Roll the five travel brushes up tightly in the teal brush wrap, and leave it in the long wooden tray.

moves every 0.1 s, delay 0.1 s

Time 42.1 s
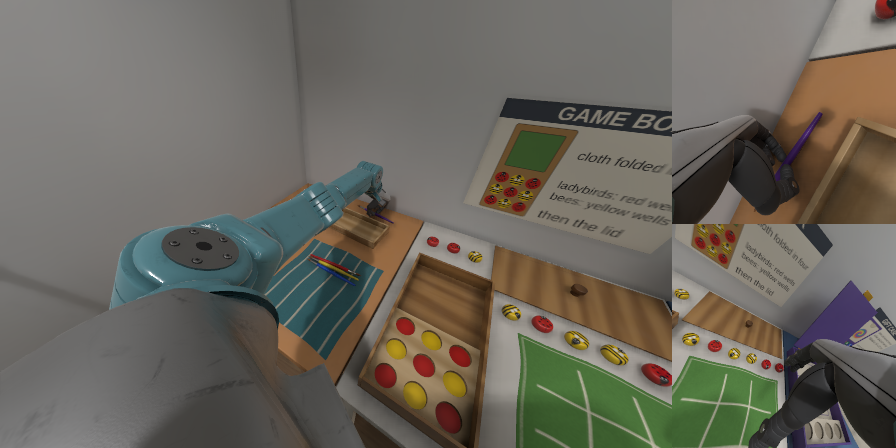C538 R619572270500600500586500551096t515488623i521606624m504606625e600566198 L539624428478597508424488436001t518466606i519444607m507456570e492565351 E560538

Lm500500497
hold
Lm500500497
hold
hold
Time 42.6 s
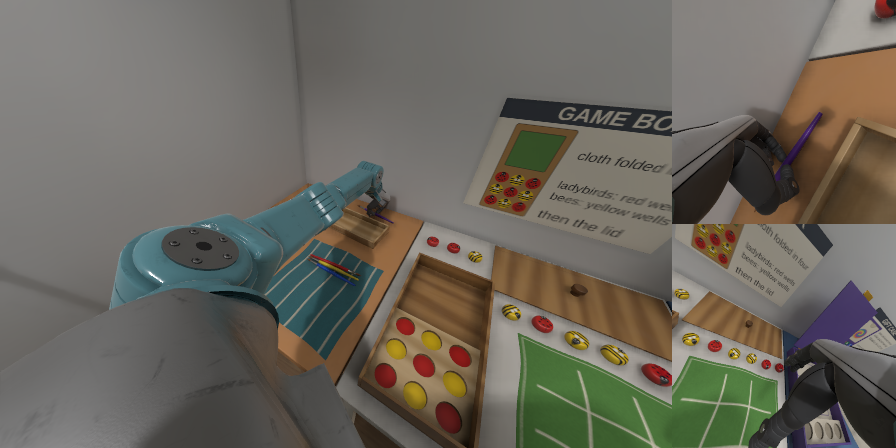C538 R619572270500600500586500551096t515488623i521606624m504606625e600566198 L539624428478597508424488436001t518466606i519444607m507456566e492565351 E560538

Lm500499499
hold
L499501500
L499497500
L499494500
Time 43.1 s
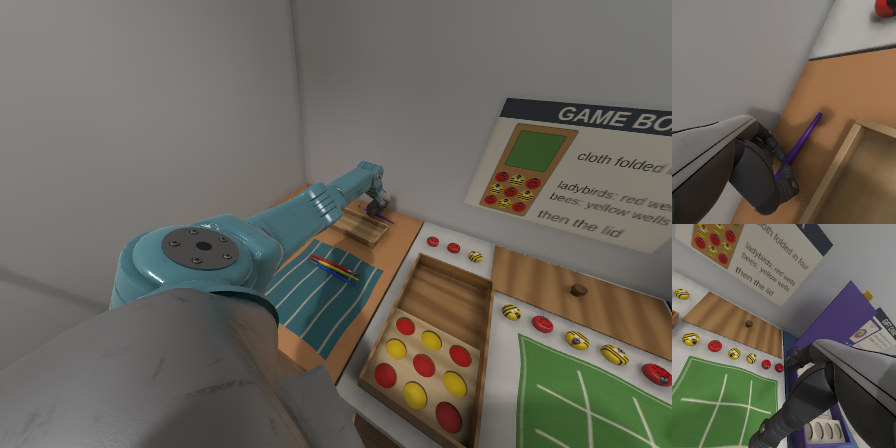C538 R619572270500600500586500551096t515488623i521606624m504606625e600566198 L539624428477597508424488436001t518466606i519444607m507455565e492565351 E560538

L499491500t500498499i500501499
L499484500t501499500i500501500m500500501
L500474500m500501502
L498467497500499500500t500498500i500502500m500501502
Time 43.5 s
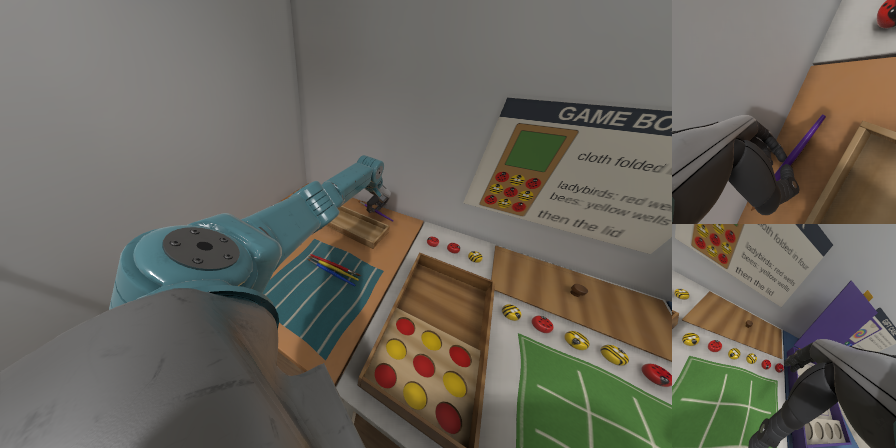C538 R619572270500600500586500551096t515488623i521606624m504606625e600566198 L539617428477597508424488436001t518466606i519444607m507456566e489564352 E560538

L494466490499498499500m500500502
L487475478498497499500t500498499
L479489465496495498500i500503499
L474500456496494497500e440510498
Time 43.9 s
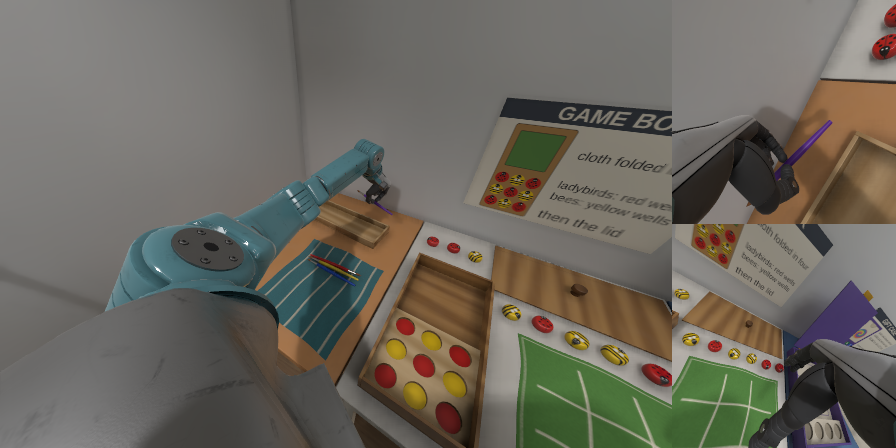C538 R619572270500600500586500551096t515488623i521606624m504606625e600566198 L534607419479598505427488433000t518465607i519444608m507456567e474567353 E560538

L472504453495493497500t501497499i501503498e440502496
L472505452495493497500i501503498m500500499e444493495
L472505453495493497500t501496498i501504498
L475504458495494498500t500495498m500500498e454473495
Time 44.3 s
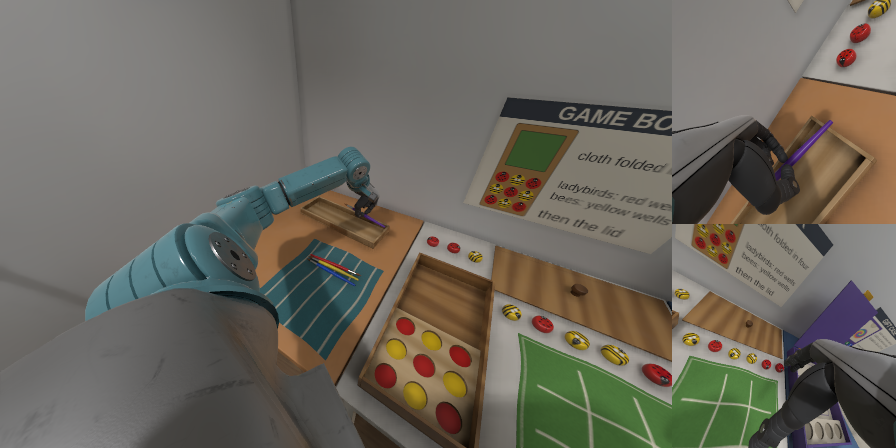C538 R619572270500600500586500551096t515488623i521606624m504606625e600566198 L523608399483599499434487426001t518466607i519445608m507456567e449565351 E560538

L481503466496495498500e467466498
L485503473496496499500m500500498e476469498
L487503475496497499500e481484495
L484503469496496498500t500497498i500503498m499500500e479516485
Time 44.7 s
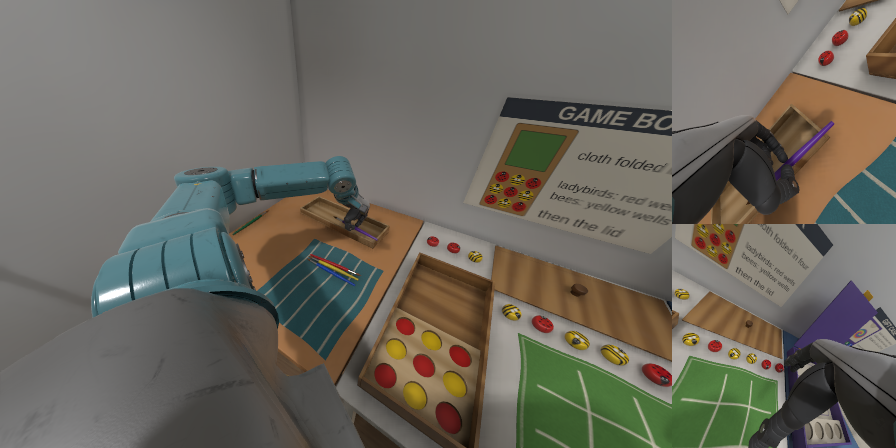C538 R619572270500600500586500551096t515488623i521606624m504606625e600566198 L516609386485599493438485423000t518465607i519444608m507456565e438553349 E560538

L478504460496494498500t500497499m500500502e474539474
L473508459496493498500e473542468
L476513463497494498500m500500502
L484521475498496499500
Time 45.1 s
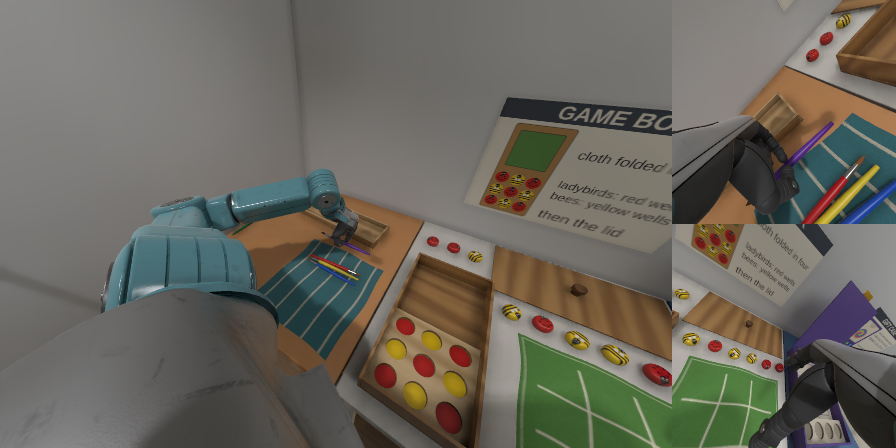C538 R619572270500600500586500551096t515488623i521606624m504606625e601566198 L507613370490599487444484419000t518466607i519445608m507456567e427569337 E560538

L493527488t501496498
L498525497t500497498i500502499
L500515500
L500506500m500500501
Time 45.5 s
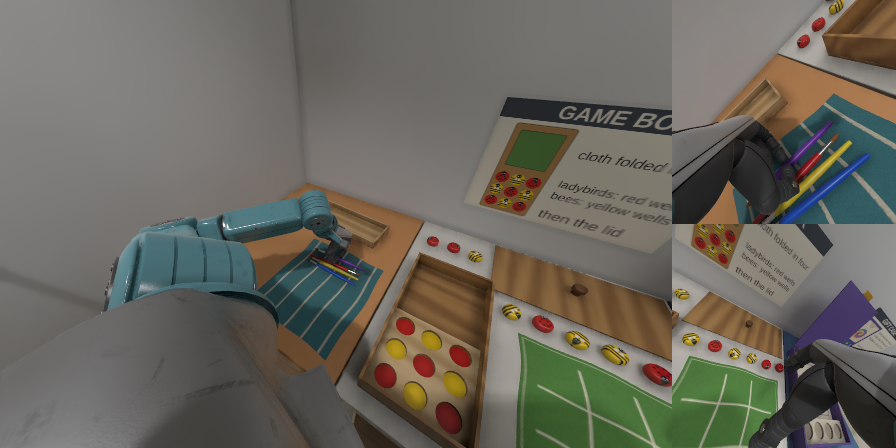C538 R619572270500600500586500551096t515488623i521606624m504606625e600566198 L505622367490599486445483418000t518466607i519444608m506456567e425573333 E560538

L500502500
hold
hold
hold
Lt500499499i500501499
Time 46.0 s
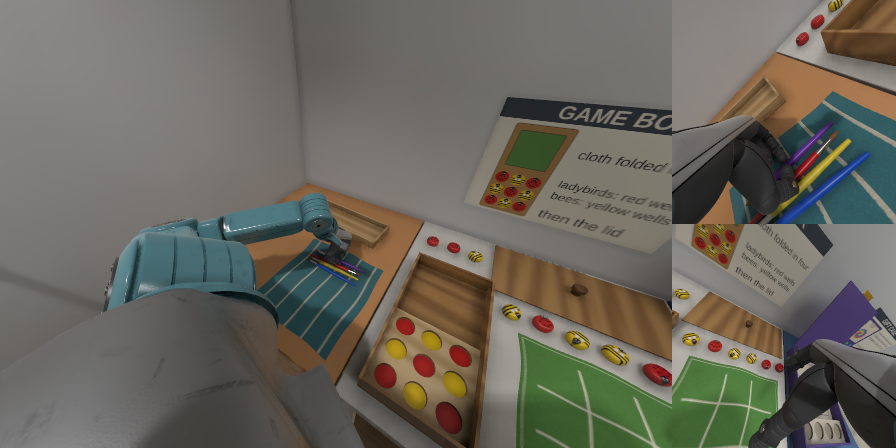C538 R619572270500600500586500551096t515488623i521606624m504606625e600566198 L505622367490599486445483418000t518465607i519444608m506456568e425573333 E560538

L500499500t500501500i500499500
hold
Lt500502500i500498500
Lt500507501i499492500m500500502
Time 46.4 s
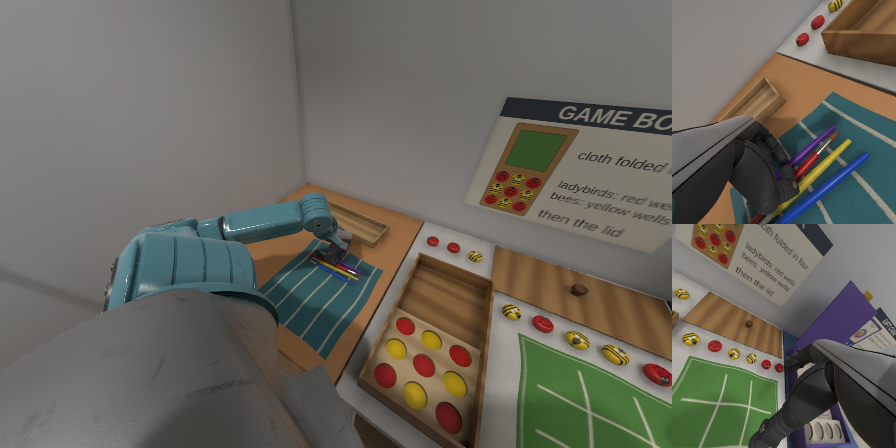C538 R619572270500600500586500551096t515488623i521606624m504606625e600566198 L505622367490599486445483418002t518466607i519443608m506456568e425573333 E560538

Lt500507500i499491500
Lt500504500i499493500m500500502
Lm500500504
Lm500500504
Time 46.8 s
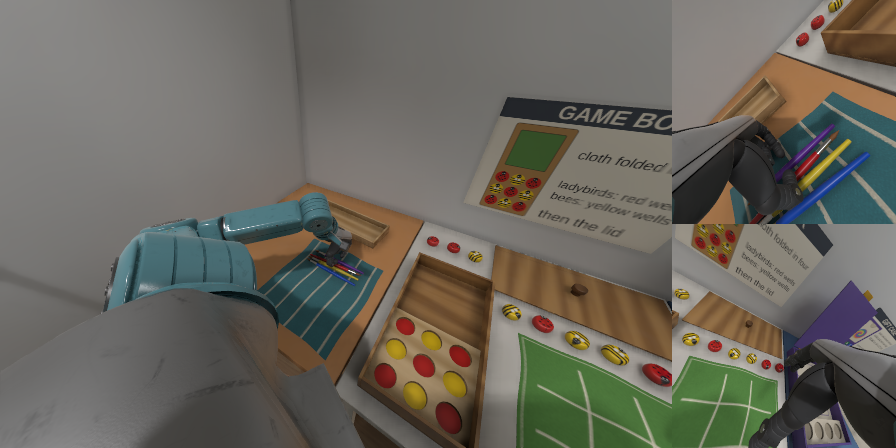C538 R619572270500600500586500551096t515488623i521606624m504606625e600566198 L505622367490599486445483418012t518472607i517434608m506456571e425573333 E560538

hold
L500498500
L500495500
L499485500
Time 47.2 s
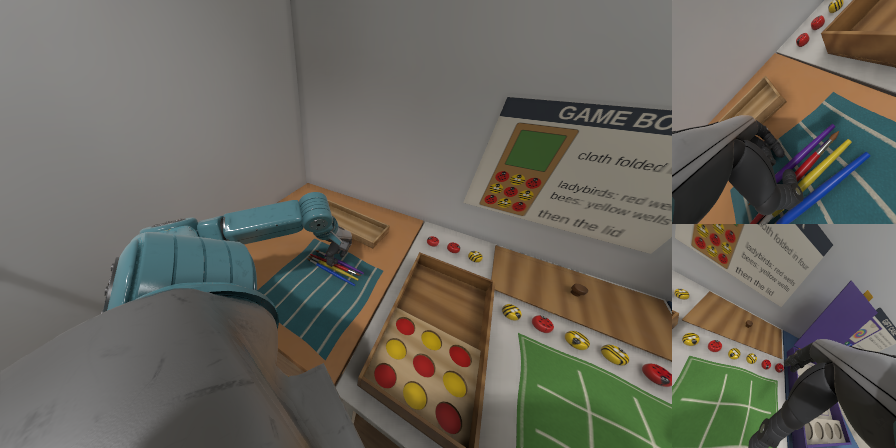C538 R619572270500600500586500551096t515488623i521606624m504606625e600566198 L505621367490599486445483418013t518472607i517434608m506456574e425573333 E560538

L498473501
L493469504500497500500
L484474508501492501500
L473485513501487503500
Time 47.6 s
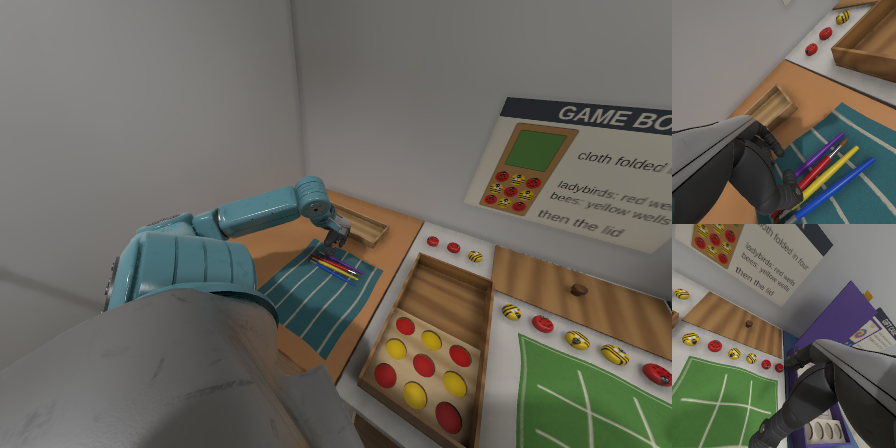C538 R619572270500600500586500551096t515488623i521606624m504606625e600566198 L501610368491599486449483415013t518472607i517434608m506456574e424572333 E560538

L465494517502484504500
L461498520503483504500
L460500521503482504500
L460500520503482504500e491501488
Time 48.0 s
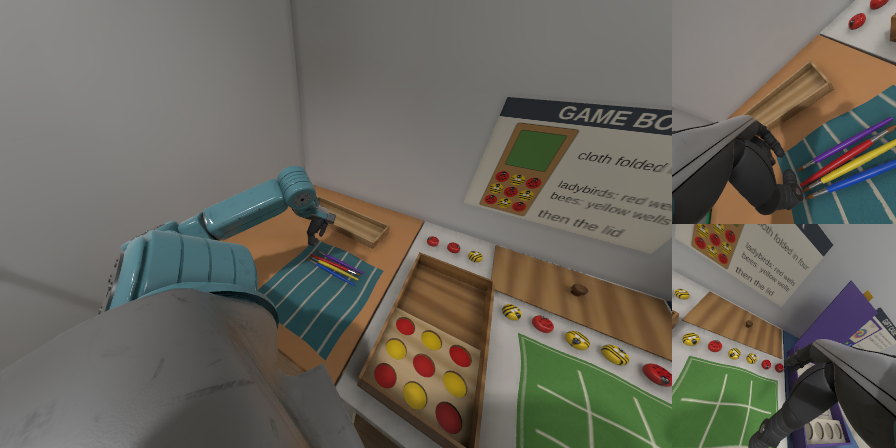C538 R619572270500600500586500551096t515488623i521606624m504606625e600566198 L485608376489599487472484405013t518472607i517434608m506456574e421574327 E560538

L460500520503482504500e491500489
L460500520503482504500e493500491
L460501520503482504500
L460500521503482504500
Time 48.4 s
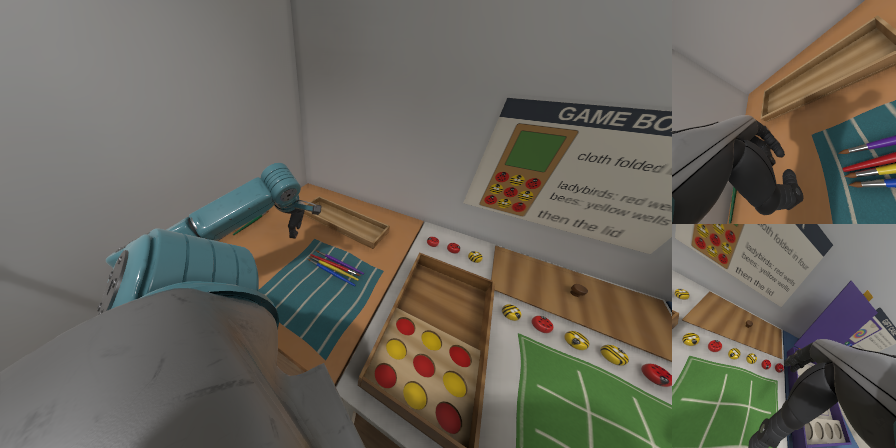C538 R619572270500600500586500551096t515488623i521606624m504606625e600566198 L469609385487598488499487401013t518472607i517434608m506456574e418575323 E560538

L460500521503482504500
L460500520503482504500
L461500520504482504500
L461500520504482504500
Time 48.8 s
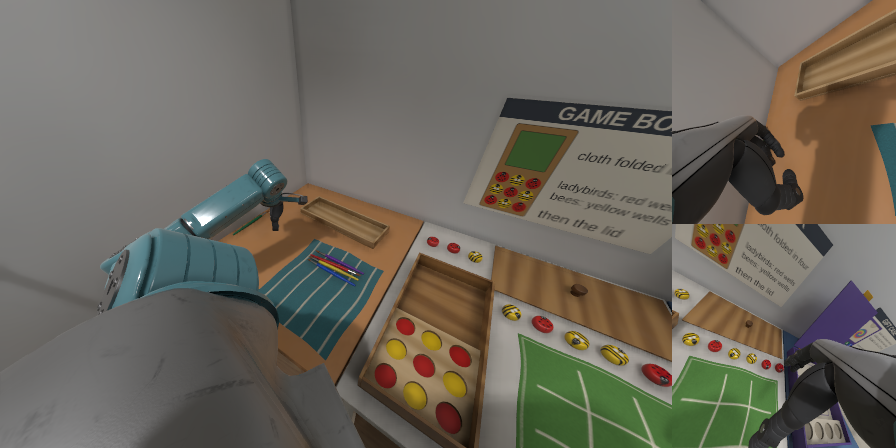C538 R619572270500600500586500551096t515488623i521606624m504606625e600566198 L451609393486598488526492404013t518472607i517434608m506456574e417575322 E560538

L460500520503482504500e499494504
L462500520503482504500
L465501519503482504500
L472506514503486503500
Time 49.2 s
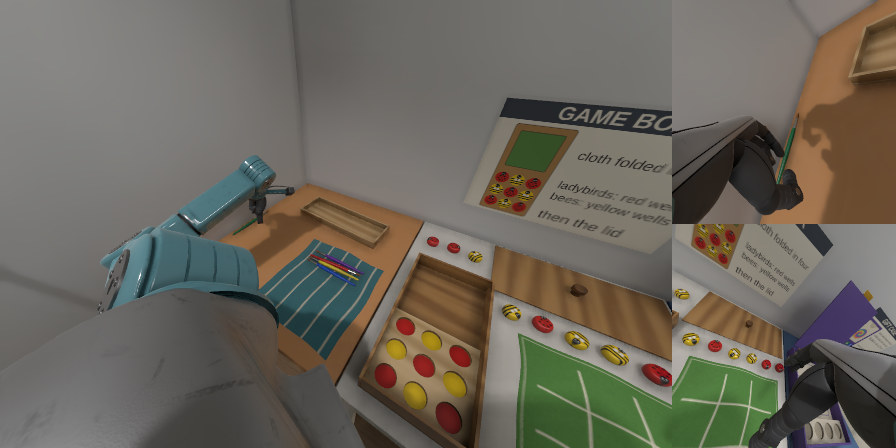C538 R619572270500600500586500551096t515488623i521606624m504606625e600566198 L435609402484598488550498414013t518472607i517434608m506456574e418573324 E560538

L481512509502492502500
L488513505
L494509503500499501500
hold
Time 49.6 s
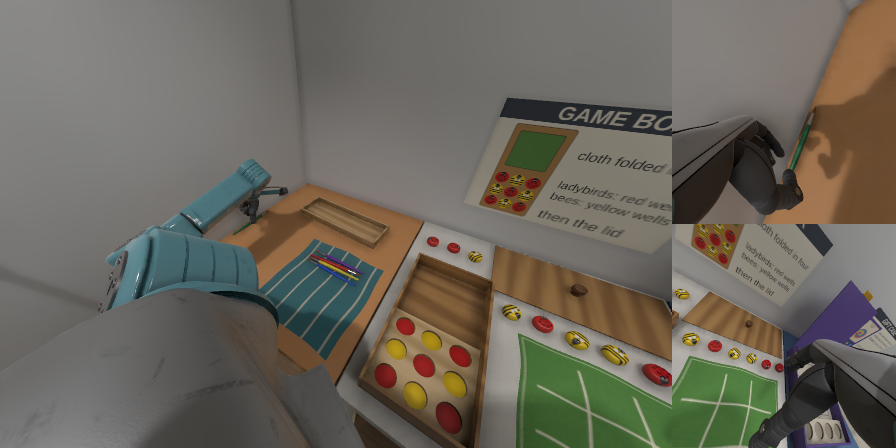C538 R619572270500600500586500551096t515488623i521606624m504606625e600566198 L429613404483598488557500418013t518472607i517434608m506456574e418574325 E560538

L500501501
hold
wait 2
L501504500t499506501i499494500
L501508500t498510501i499489500
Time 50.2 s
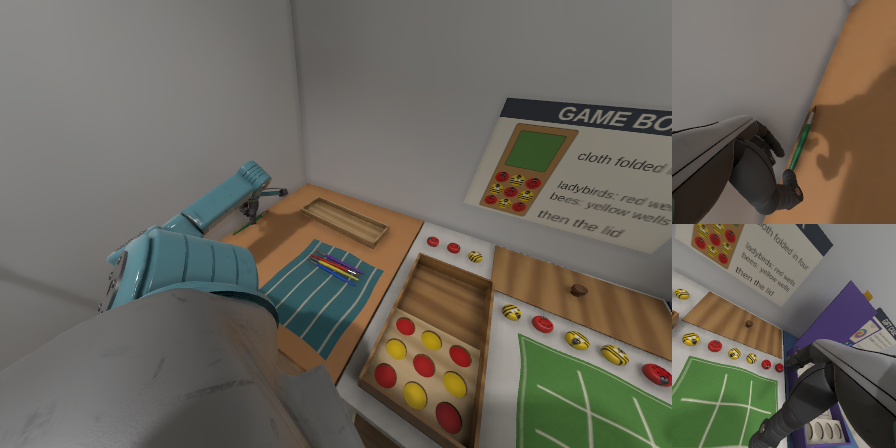C538 R619572270500600500586500551096t515488623i521606624m504606625e600566198 L429614405482598488557500418015t517474607i517432608m506456574e419574325 E560538

L500512500t497514506i498485507
L500514500t498515512i499483515
L500512500t499516515i499485515
L500509500t503512510
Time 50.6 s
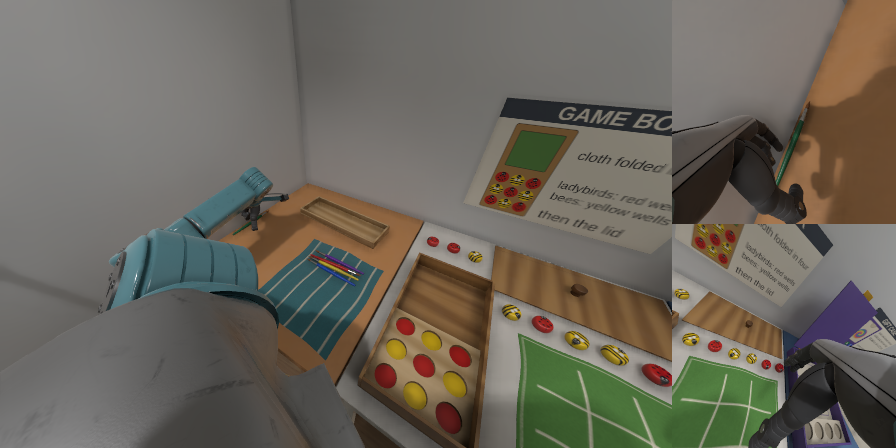C538 R619572270500600500586500551096t515488623i521606624m504606625e600566198 L429619405482598488557500418045t515493620i515410623m506456574e419576324 E560538

L500505500t502506505i500497503
Lt501502501
hold
hold
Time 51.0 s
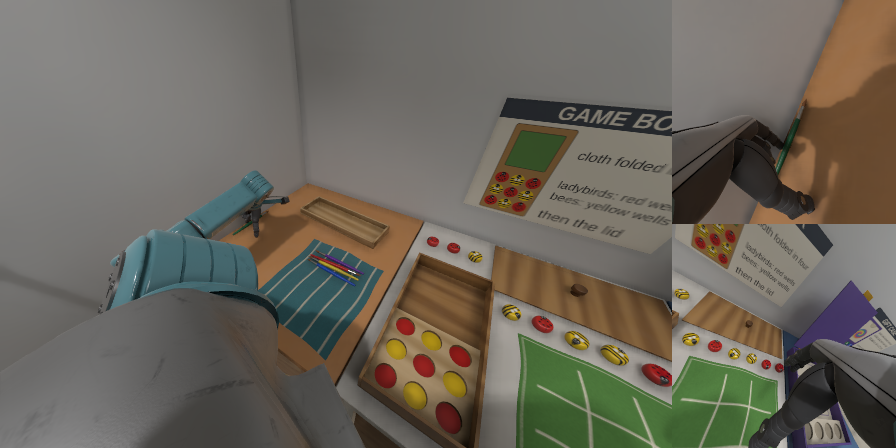C538 R619572270500600500586500551096t515488623i521606624m504606625e600566198 L429620405483598488557500418052t517499625i515407626m506456574e419576324 E560538

Lt498501500
L500501499t499496497i500504498
L500504499t499495496
L500505498t500495495i500506494
L499507498t500495494i500506493
